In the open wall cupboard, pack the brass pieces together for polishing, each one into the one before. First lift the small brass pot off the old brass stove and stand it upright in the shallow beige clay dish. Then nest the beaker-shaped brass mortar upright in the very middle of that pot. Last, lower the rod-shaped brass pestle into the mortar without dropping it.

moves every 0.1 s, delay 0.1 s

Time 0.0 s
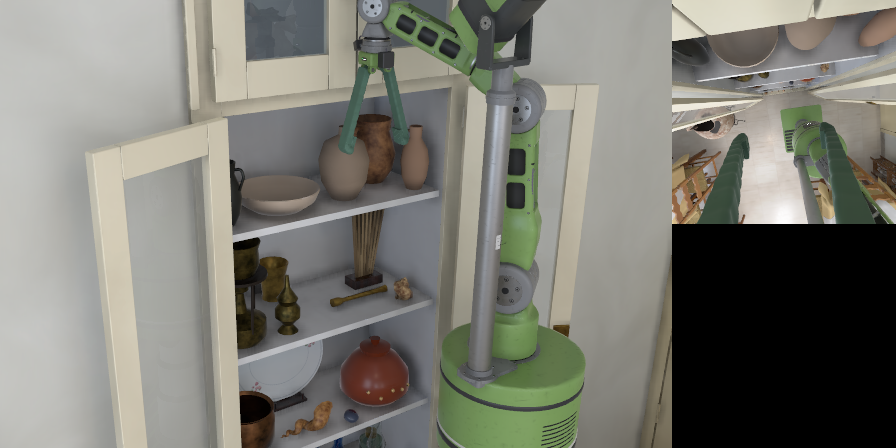C520 R528623705500600500583500556140e605590676

hold
R500502500
R500506500e500506500
R500511500e499512500
R500516500e499517500
R500521500e501519500
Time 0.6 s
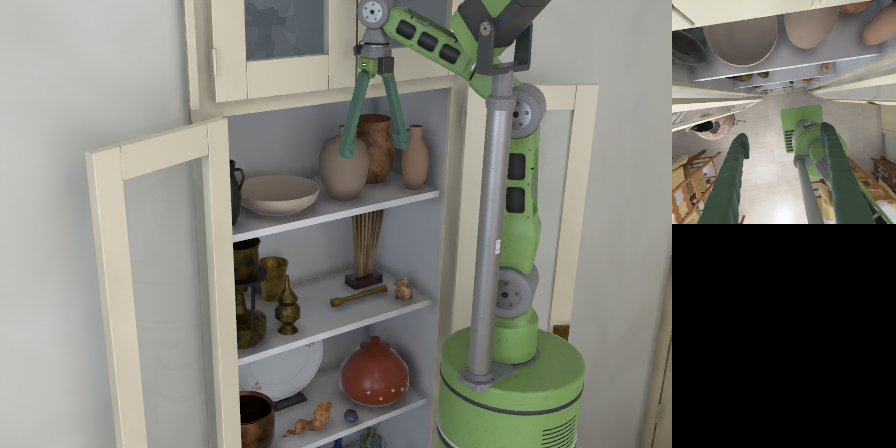C520 R528627705500600500583500556140e605593676

R500525500e503520499
R500524500e502520499
R500520500e501520500
R500519500e500520500
R500520500e500520500
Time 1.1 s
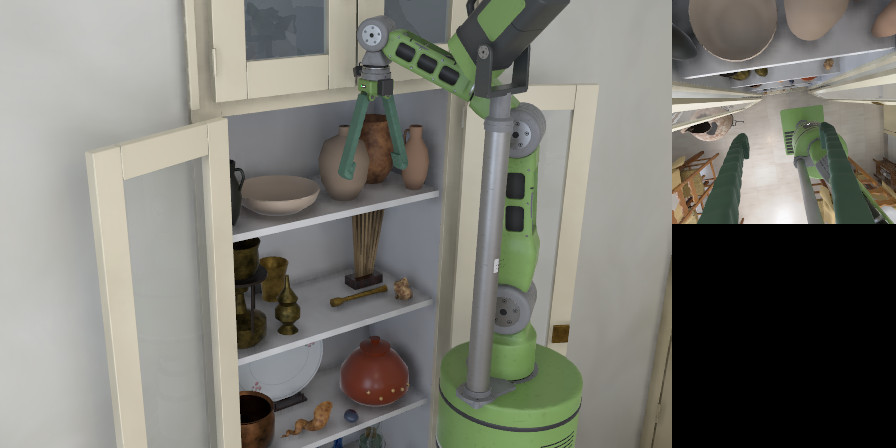C520 R528639705500600500583500556140e606604675

R500519500e499520500
R500519500e499520500
R500520500e500520500
R500521500e500520500
R500521500e500520500
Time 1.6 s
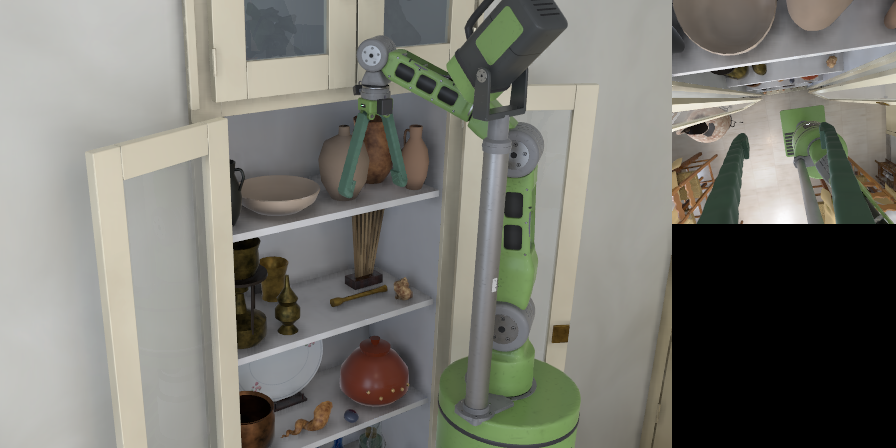C520 R528651705500600500583500556140e606615675

R500520500e500520500
R500519500e499520500
R500519500e499520500
R500519500e499520500
R500520500e500520500
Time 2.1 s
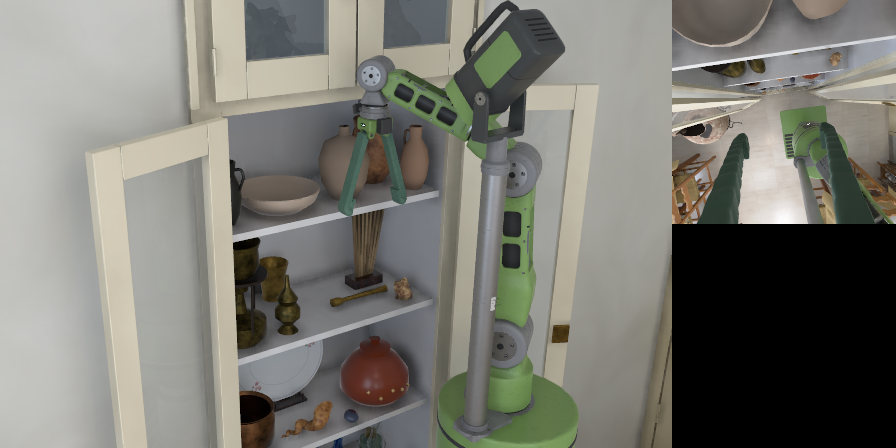C520 R528662705500600500583500556140e606626675

R500520500e500520500
R500517500e498520501
R500512500e496519502
R500506500e497511501
hold
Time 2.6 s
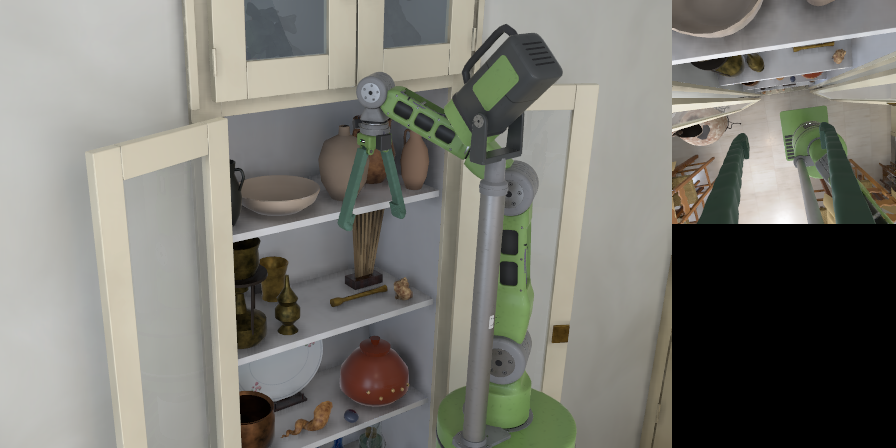C520 R528671705500600500583500556140e605637676

hold
hold
hold
hold
R497504502500498502500
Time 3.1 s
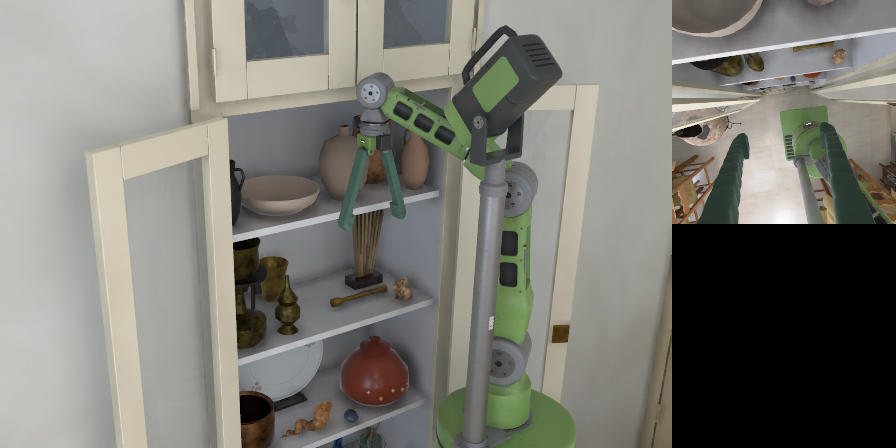C520 R528671705500600500583500556140e605638676

R492508504501496505500
R488511506502494508500
R485514507502491510500
R482517508503490513500
R479517509504490514500
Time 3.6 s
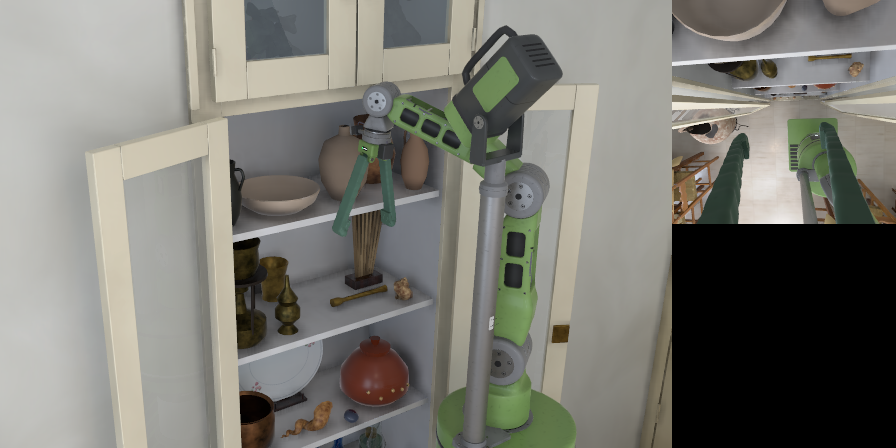C520 R522677708487599501575509566140e611638674

R479515509505490514500
R477515510505490515500
R478515510505491515500
R479514509506491515500
R477513509507491516500
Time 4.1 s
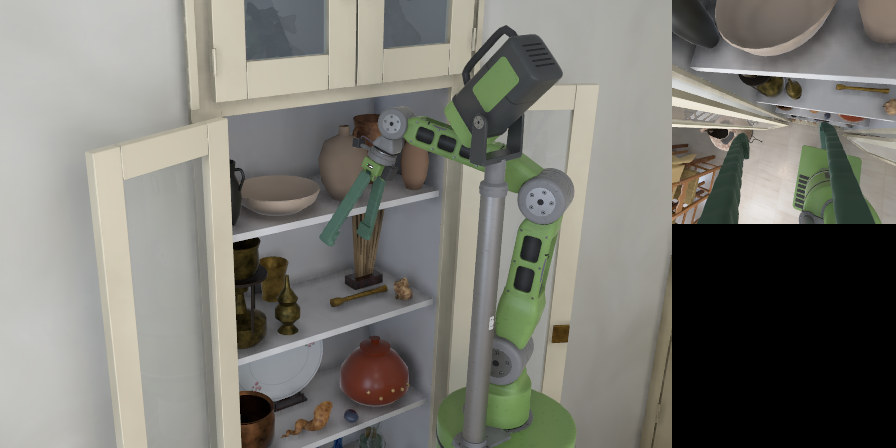C520 R510685713460592504557521579140e622639667

R477512509507492516500
R478512508507493516500
R477512509507493516500
R476511509507494515500
R475511509507494516500
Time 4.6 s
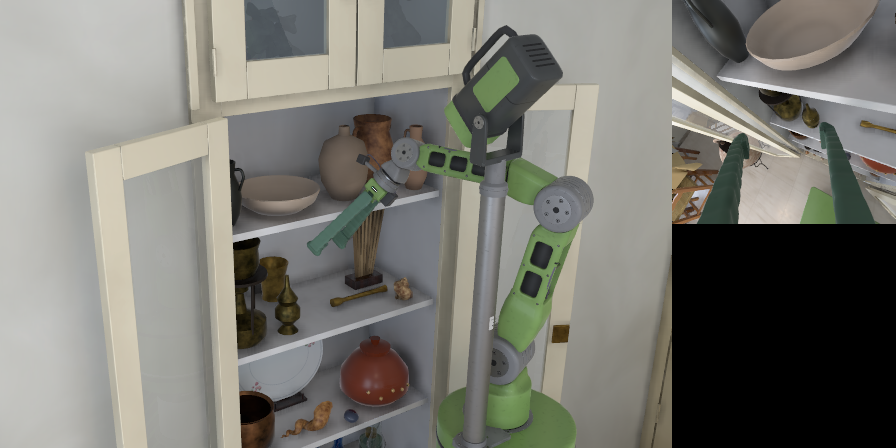C520 R497692718434575507537524590140e631641660

R475511508508495516500
R476510508508496516500
R476509508508497515500
R477508508507498513500
R479507506506498511500
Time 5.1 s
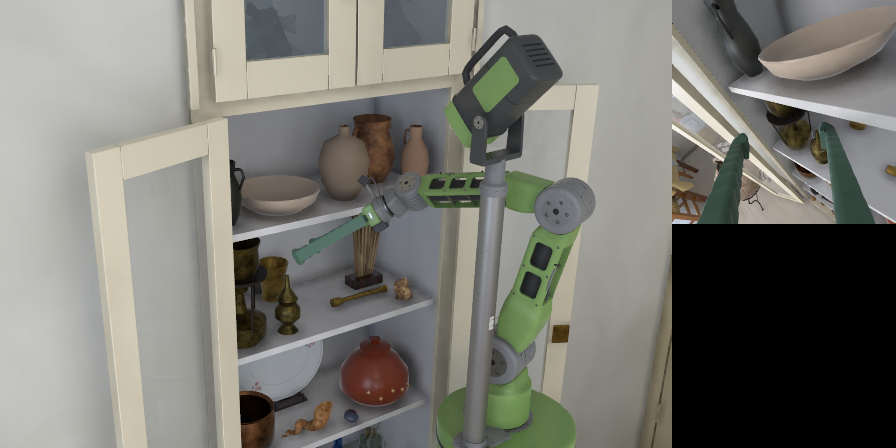C520 R483698723415552510523519595140e631642658

R481506506506499510500
R483505505506499509500
R484504504506500508500
R483503504506500508500
R483503503506500507500
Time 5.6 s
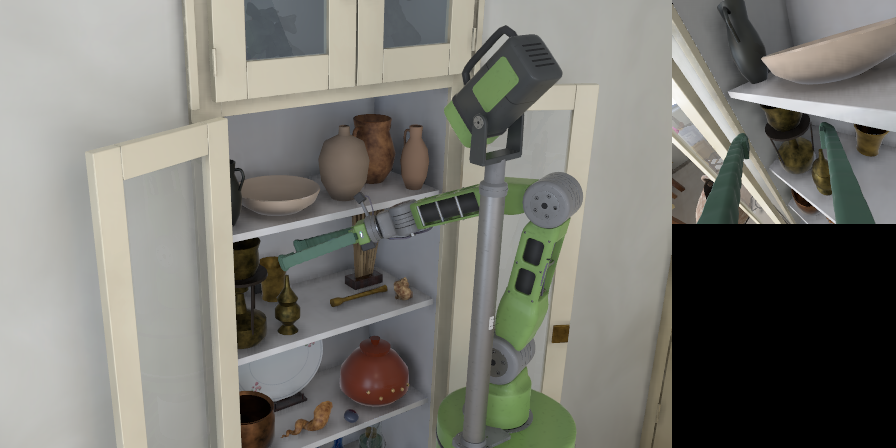C520 R473701726408536513519512598140e625640663

R483503504506501507500
R484503504506501507500
R485503503506502507500
R485502504506502506500
R488501503505501505500
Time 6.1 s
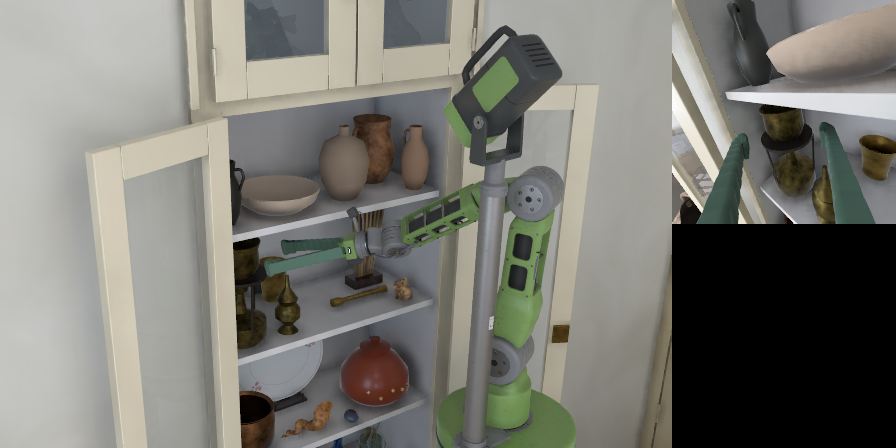C520 R464703727404523518520503598140e617638669

R492501503503501504500
R497501501502501502500
hold
hold
hold
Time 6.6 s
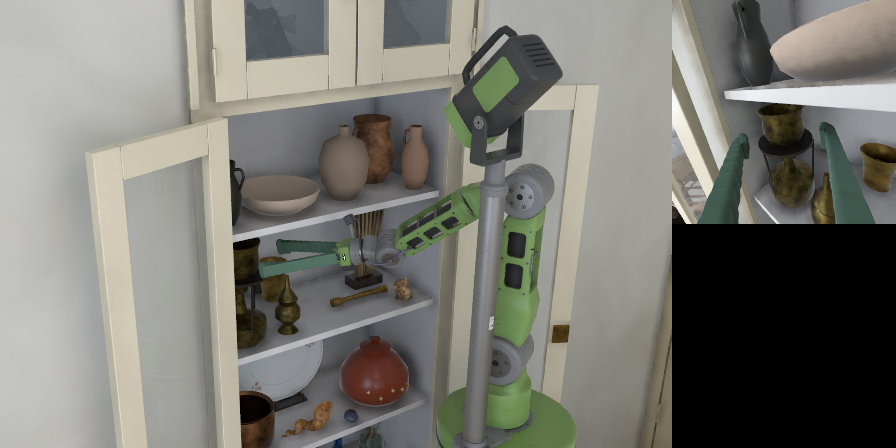C520 R461704728404518521521500598140e612638672

R491499501
R481499503
R472500505
R468499505
R469499505
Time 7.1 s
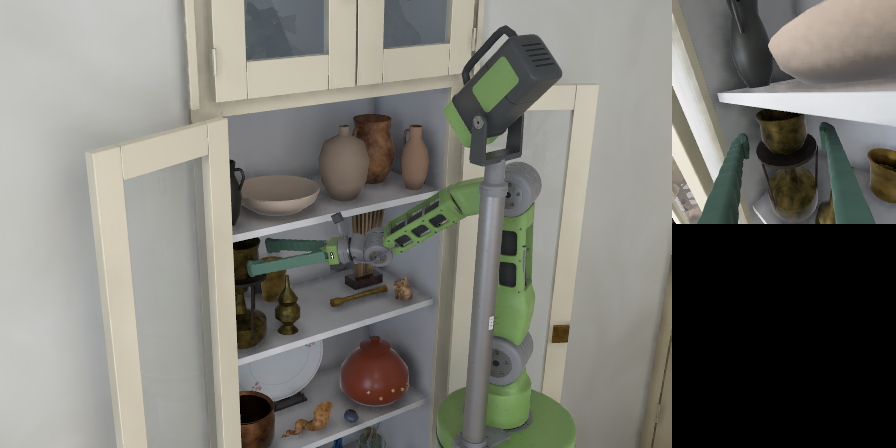C520 R451703730404518521521500598140e606638676

R472500506500500501460
R476500505500500501460
R481500504500500500460
R490499502
hold
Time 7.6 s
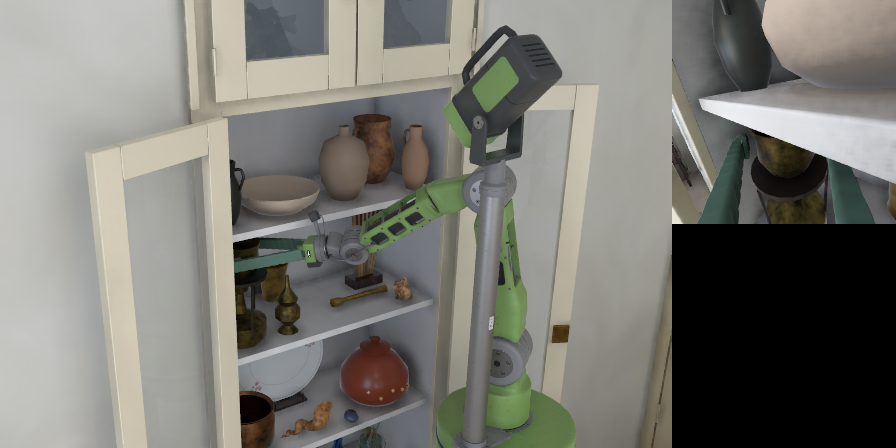C520 R438704732404518521521500598137e594639681

R501499500500500501460
R500500500500500500460
R499501500500500500460
R500500500500500500490
R500500500500500500490
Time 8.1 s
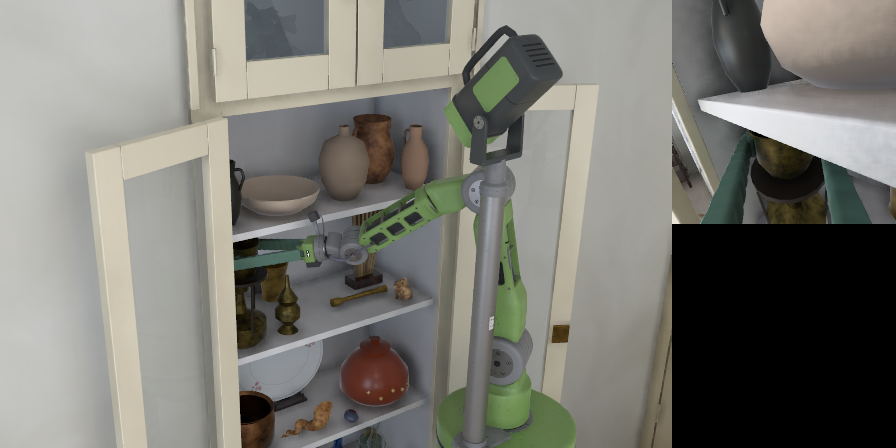C520 R438703732404517520521501598114e593639682

R500500500501500500490
hold
hold
R506497499
R514494497
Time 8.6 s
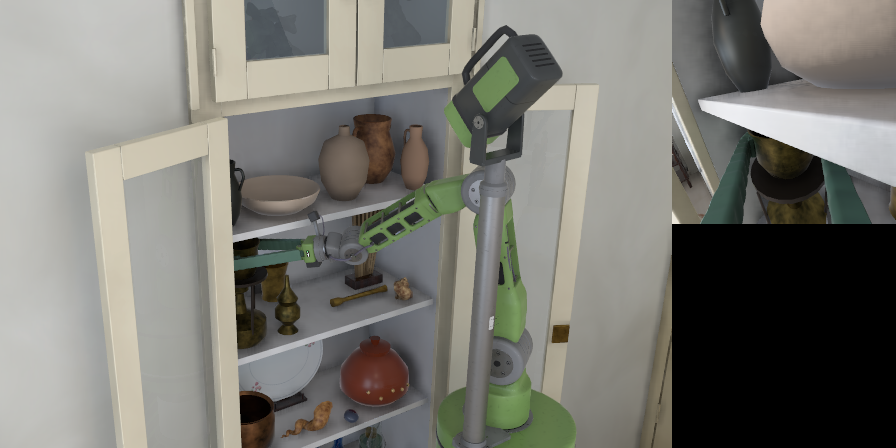C520 R438703732404517520521500598114e593639682

R526493494500500500500
R535495492
R539494489
R539492484500498500500
R540493478500497500500
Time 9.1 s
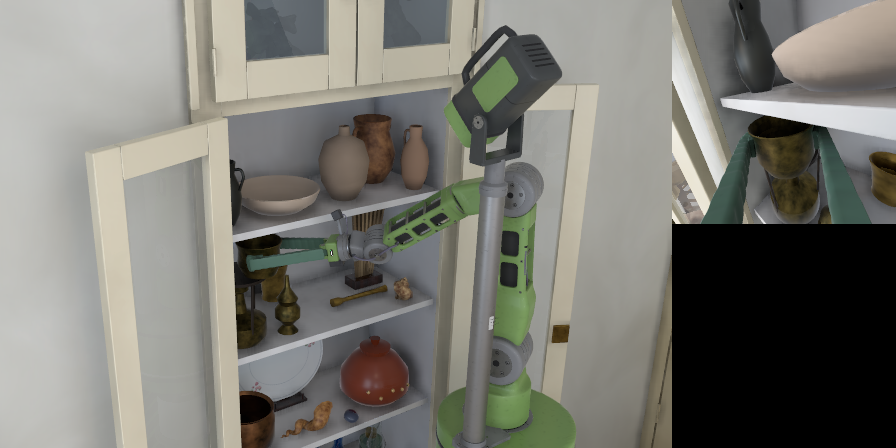C520 R455700728404517520520500598114e607638675

R542495473500495500500
R540496467500493500500
R536495464500492499500
R532484468500494499500
R528470475500496500500
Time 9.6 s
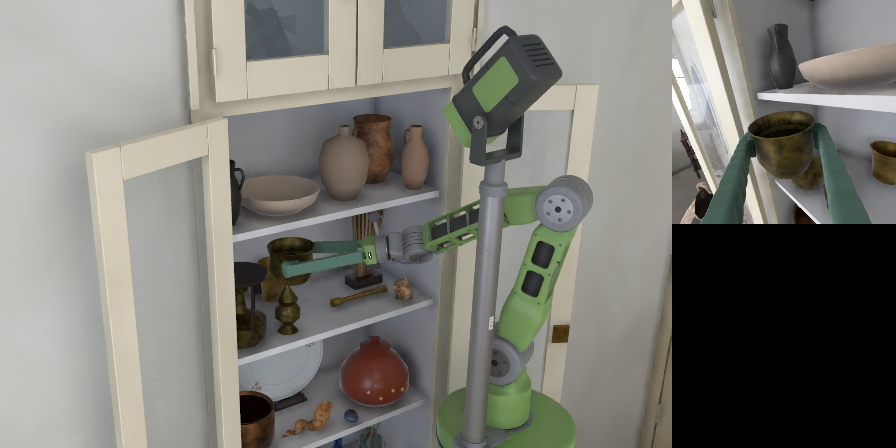C520 R477698711402518510510500599114e631641662

R522458488500499500500
R515452501500502500500
R510449509500505501500
R509450513500506501500
R508453514500507501500
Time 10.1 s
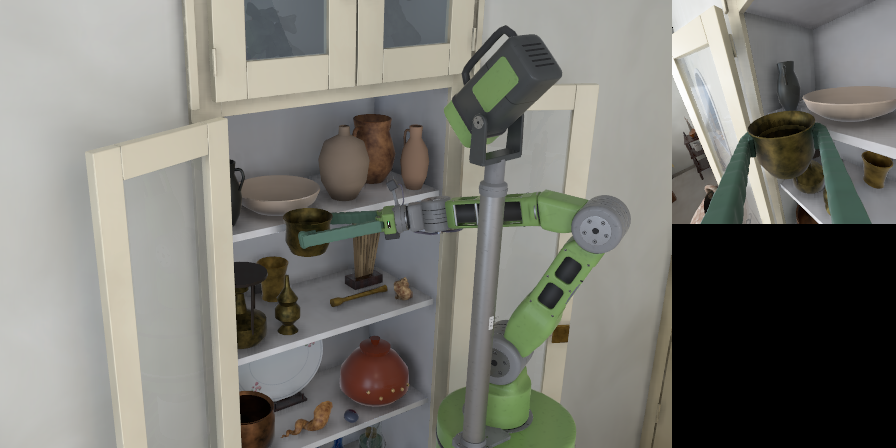C520 R487674709403518513513500599114e649649650

R506457515500507501500
R505461514500507501500
R505465514500507501500
R504469513500507501500
R503474512500507501500
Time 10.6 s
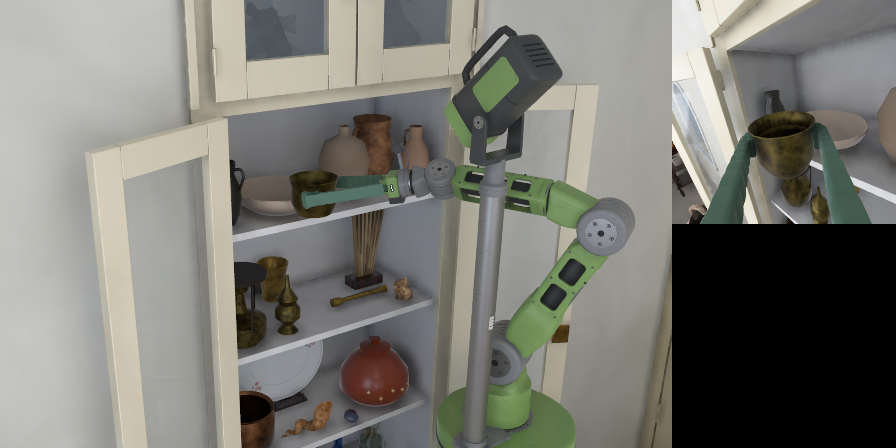C520 R490652718405518525526500597114e652651650

R502478512500507501500
R501482512500507501500
R499488512500507500500
R498492512500507500500
R497495513500507501500
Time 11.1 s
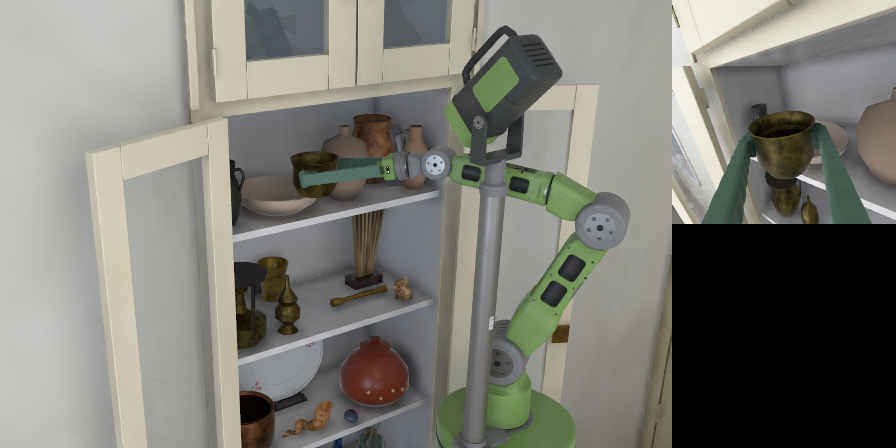C520 R490643725409519538539500592114e652649655

R497496513500507501500
R495498513500508500500
R493501514500509500500
R492504515501510500500
R491505516501512500500
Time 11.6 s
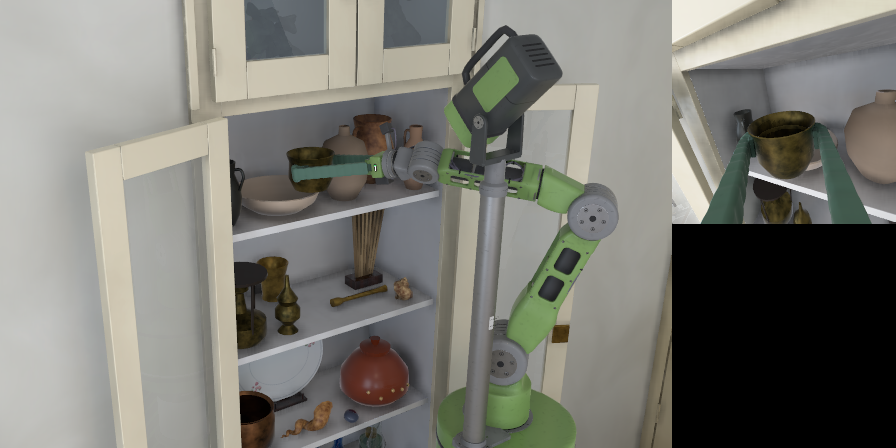C520 R487642732416518551552500585114e648646663

R490507516500514501500
R488508515500514501500
R491507512501511501500
R495505508501507501500
R499501504500503501500
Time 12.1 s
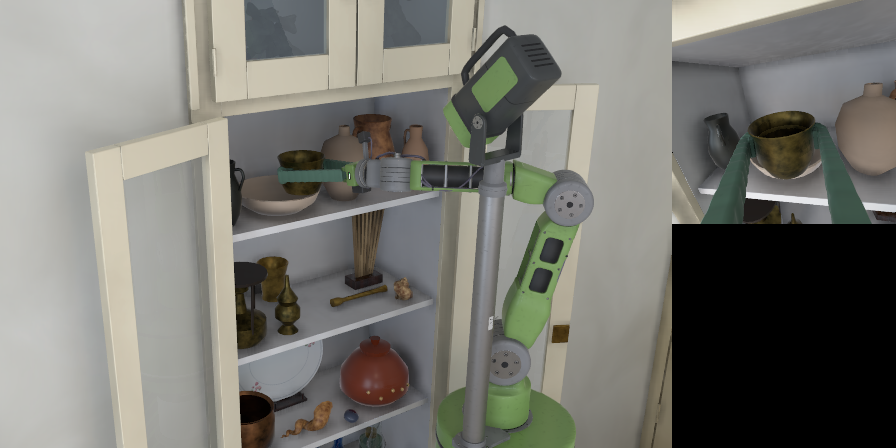C520 R481647740431517570571500571114e636642672

hold
hold
hold
R500500500
R499500501
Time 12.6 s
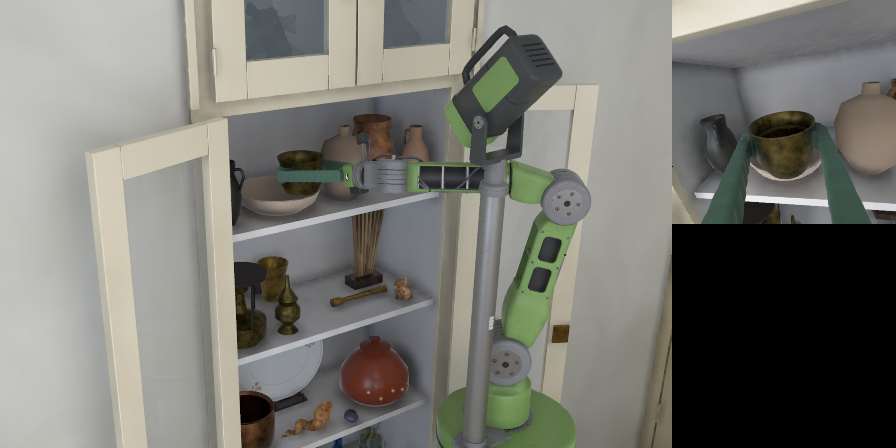C520 R481647740431517571572500570114e634641672

R495500505
R489499511
R480500520
R475501527
R472503529
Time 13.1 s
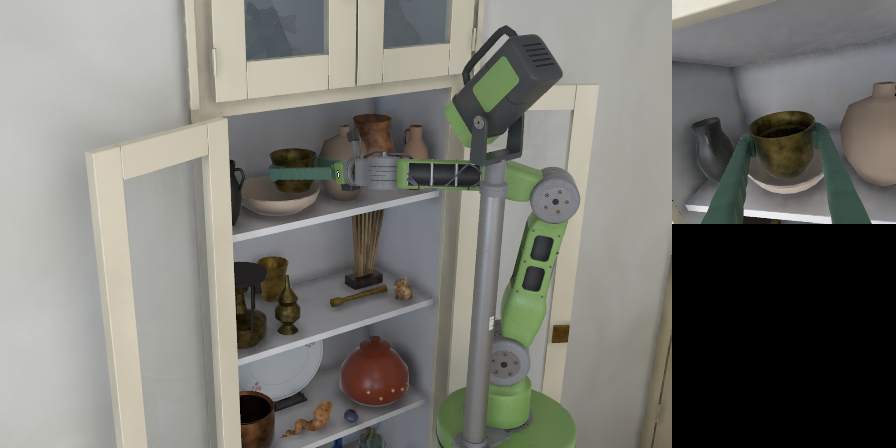C520 R475647747431518571572500570114e628640671

R474506528
R482516520
R491526510
R497529503
R500526500
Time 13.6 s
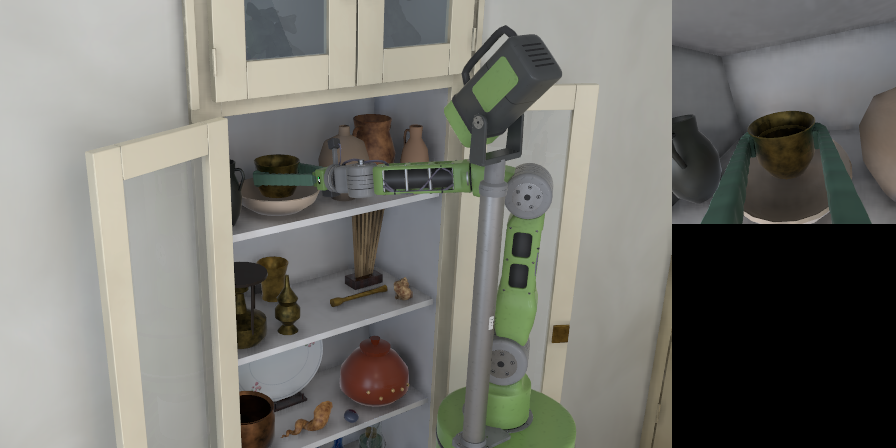C520 R464656758431516571572500570114e614638673

R500520500
R501513500500500499521
R500506500
R500502500
hold
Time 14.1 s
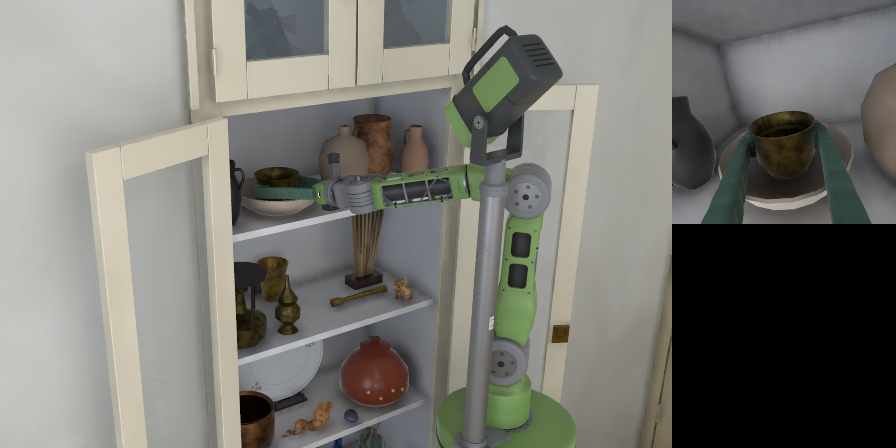C520 R464663758431517571572500570113e613638673

hold
hold
hold
hold
R500501500500500500500
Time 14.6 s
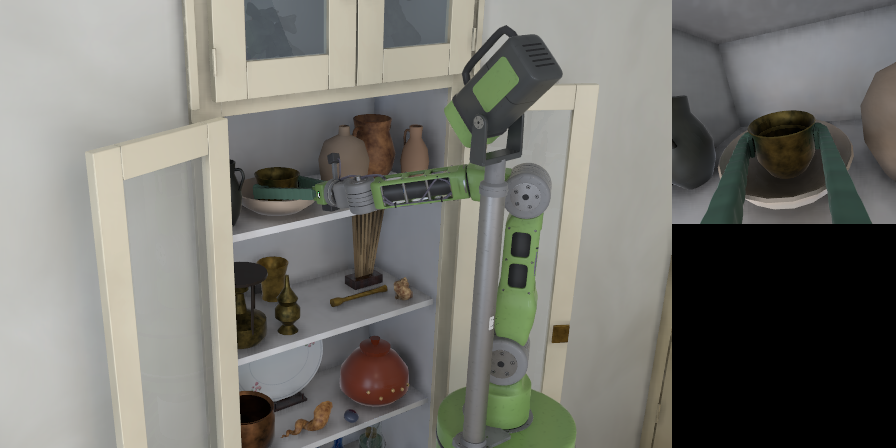C520 R464664758431517571572500570120e613638673

hold
hold
hold
hold
hold
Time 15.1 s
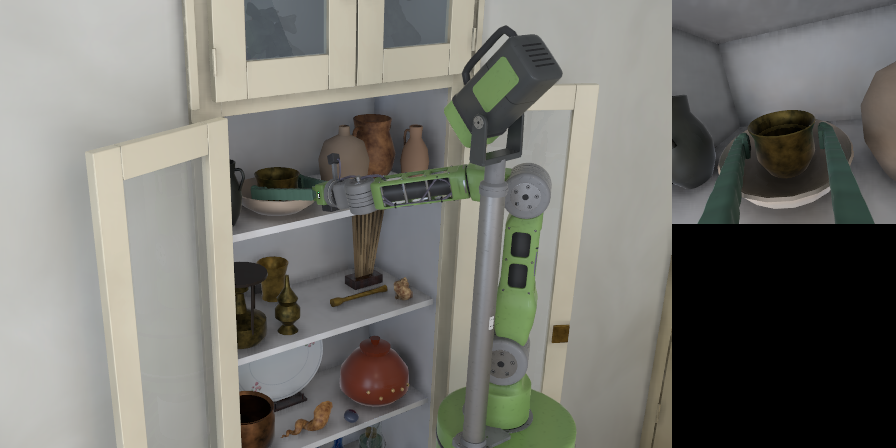C520 R464664758431517571572500570135e613638673

hold
hold
hold
hold
hold
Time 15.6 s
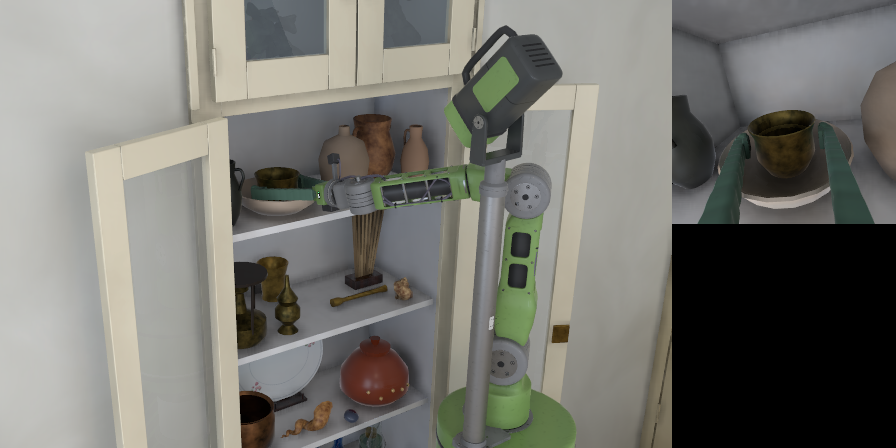C520 R464664758431517571572500570135e613638673

hold
hold
hold
hold
hold
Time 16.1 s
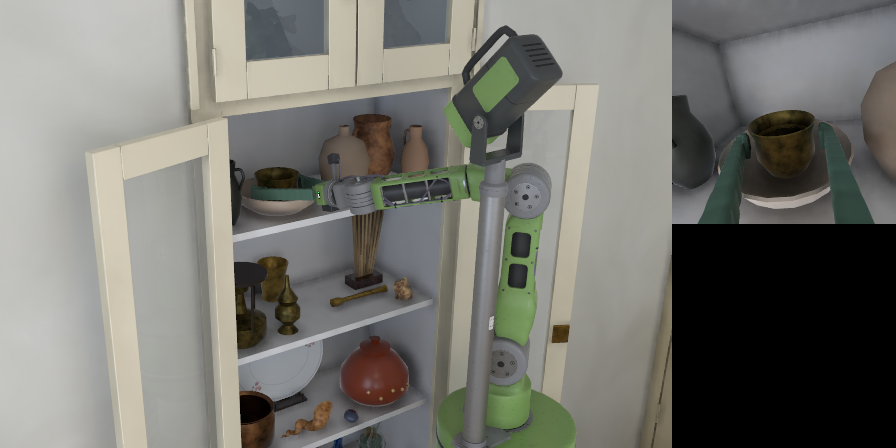C520 R464664758431517571572500570135e613638673

hold
hold
hold
hold
hold
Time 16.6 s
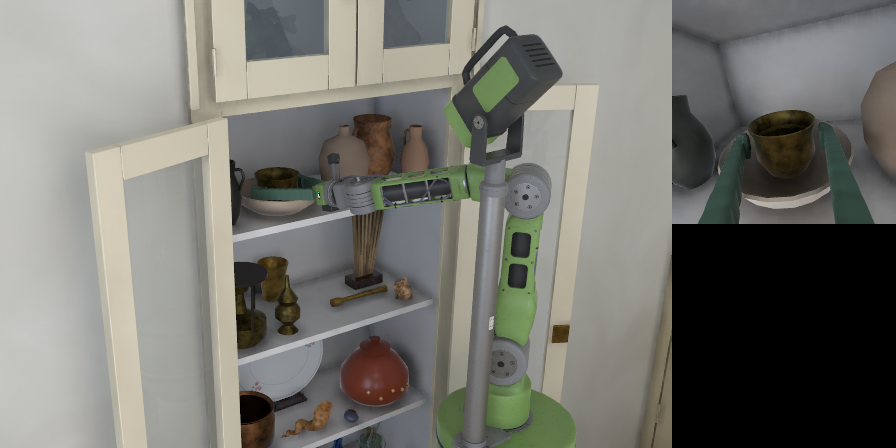C520 R464664758431517571572500570135e613638673

hold
hold
hold
hold
hold
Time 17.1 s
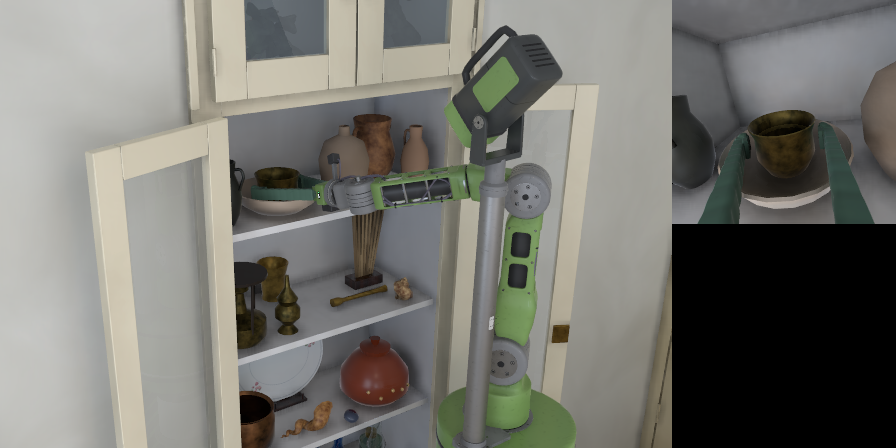C520 R464664758431517571572500570135e613638673

hold
hold
hold
hold
hold
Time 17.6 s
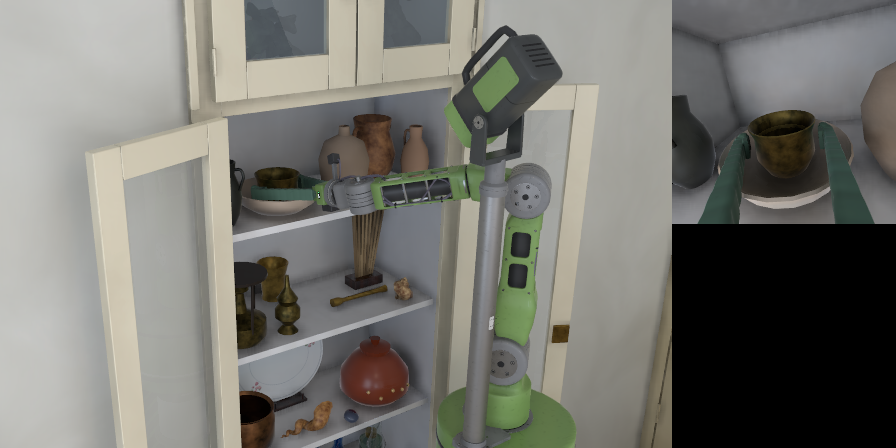C520 R464664758431517571572500570135e613638673

hold
hold
hold
hold
R506495494
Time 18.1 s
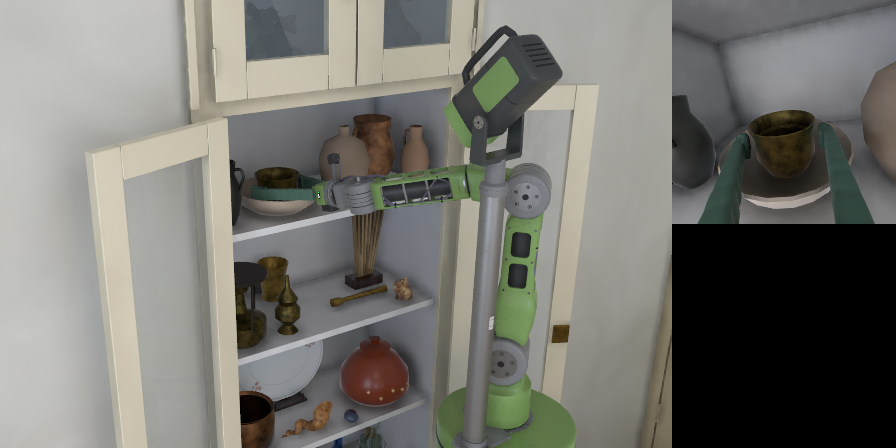C520 R464664758431517571572500570135e613638673

R512491487
R519486481
R523485476500500499483
R527485472
R531487469499500500500
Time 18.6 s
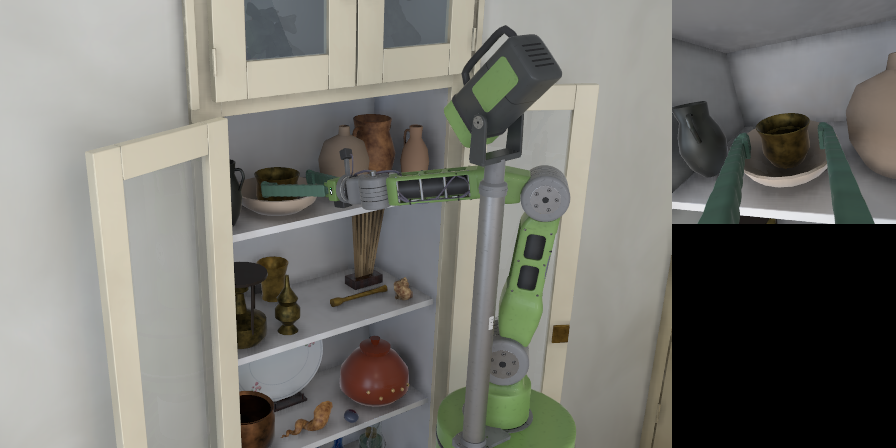C520 R473658748431517571572500570135e623639672

R536498468498501501500
R538512470497503501500
R534527478497503502500
R529540486496504502500
R524547495496505502500
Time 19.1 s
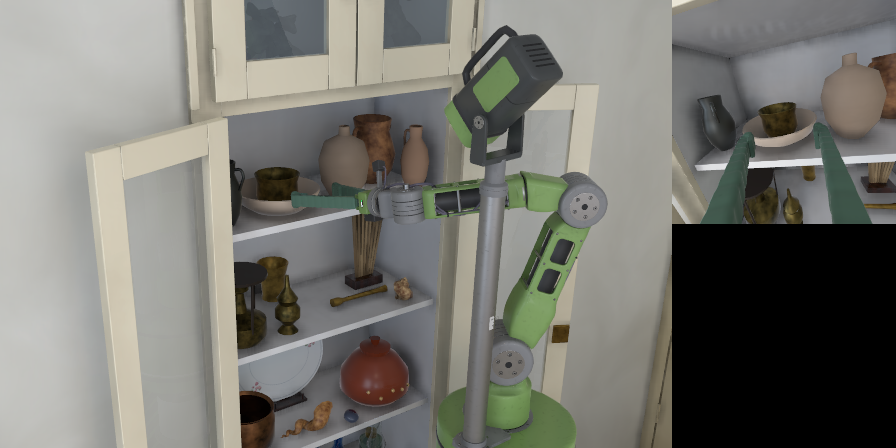C520 R493664733433517573574505567118e643644675

R519550501497504502500
R512551510497504502500
R506550518
R497546526499502500500
R492542532499502499500
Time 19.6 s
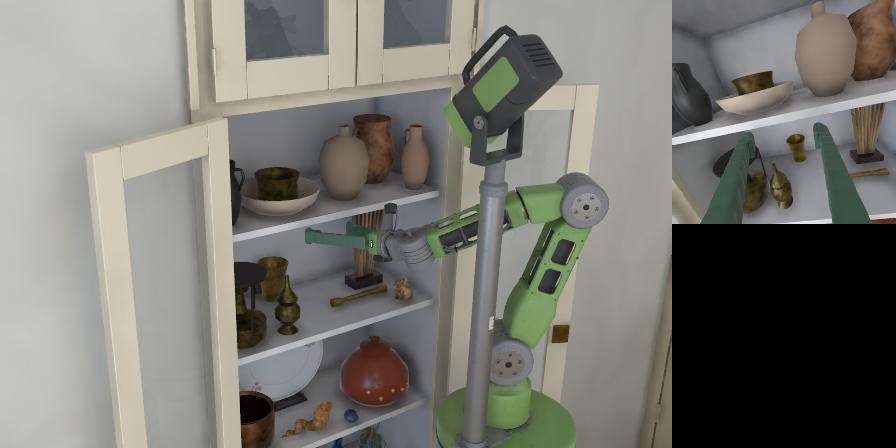C520 R500691738437517576578510562118e644644675

R488538537
R486535539
R484533540500500498500
R481531540
R479530540501500498500
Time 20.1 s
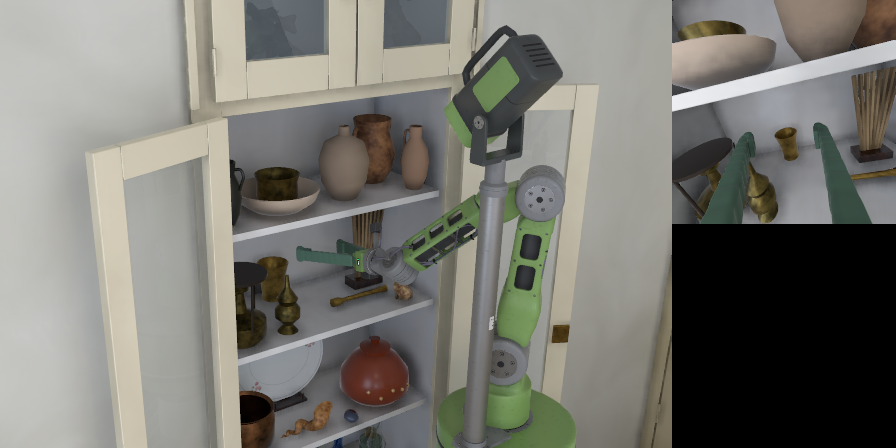C520 R493711759439519577579509561118e620639671

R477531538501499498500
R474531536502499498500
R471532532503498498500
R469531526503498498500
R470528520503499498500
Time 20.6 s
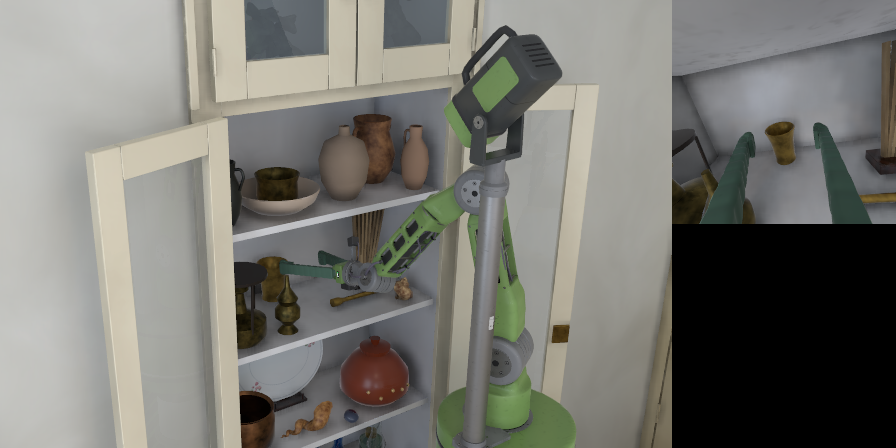C520 R479729779438519576578504563118e590640684

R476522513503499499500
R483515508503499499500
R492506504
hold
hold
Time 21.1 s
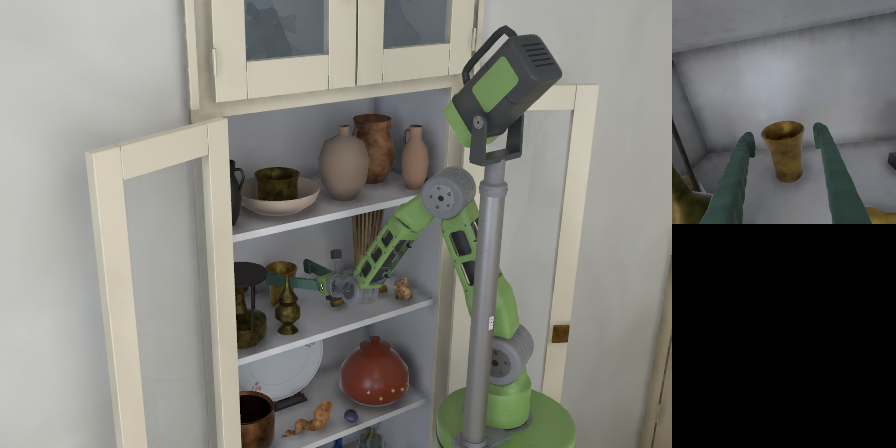C520 R469738784437518576577500564118e572646694

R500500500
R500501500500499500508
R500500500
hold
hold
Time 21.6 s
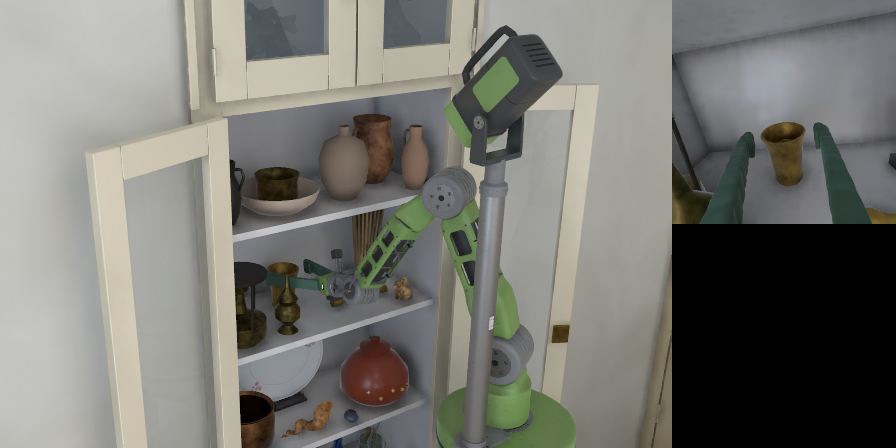C520 R469738784436518575576500565121e572646694

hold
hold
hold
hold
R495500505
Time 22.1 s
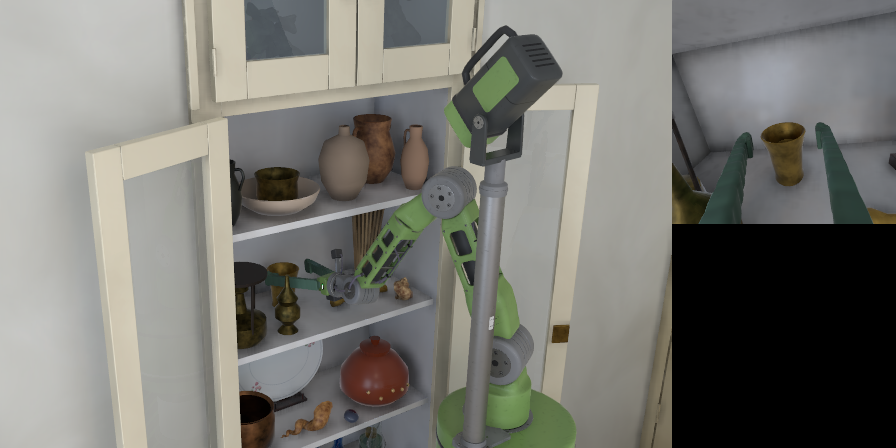C520 R469738784436518575576500565126e572646694

R490500510
R485500515
R483500518500500500460
R485500517500500500460
R489500513500500500460
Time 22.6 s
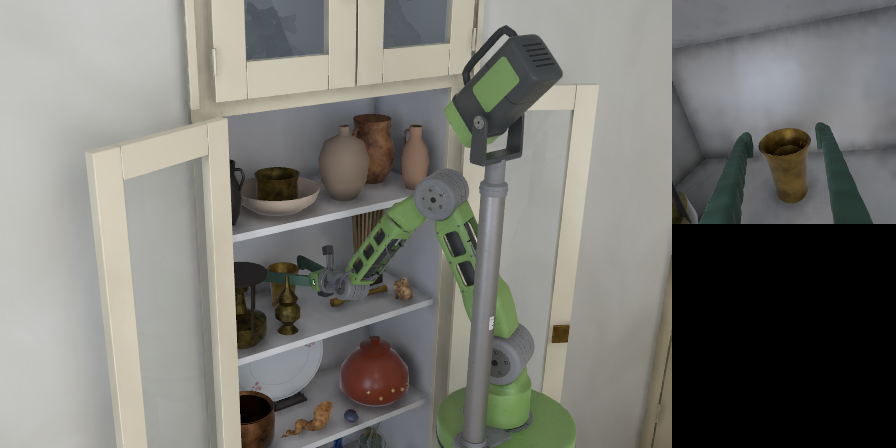C520 R462738791437518575577500564126e568649698

R495499506
hold
R500500500
hold
R500500500500500500460
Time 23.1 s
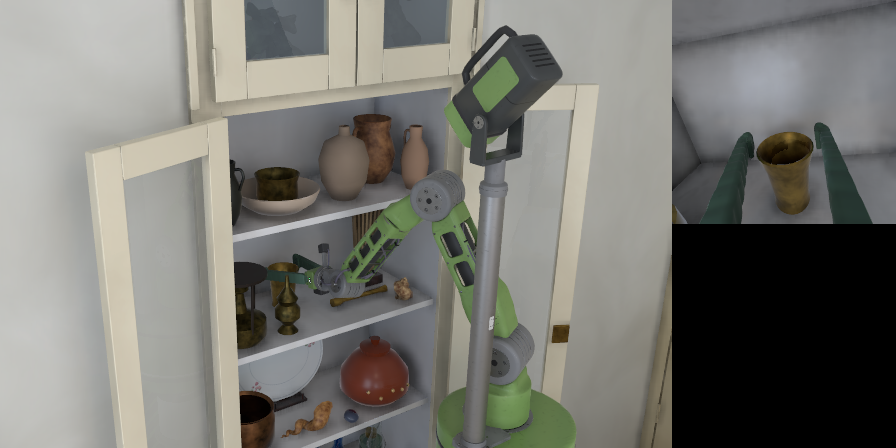C520 R460738794437518575577500564118e566650699

R500500500500500500460
R499500499500500500490
R499500499500500500490
R499500499500500500490
hold
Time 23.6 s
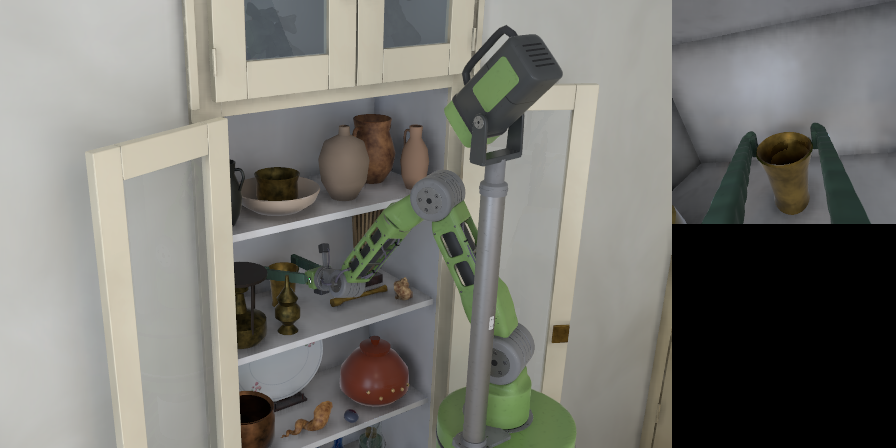C520 R460738794437518575577500564108e566650700

hold
hold
hold
R500492498
R503483495
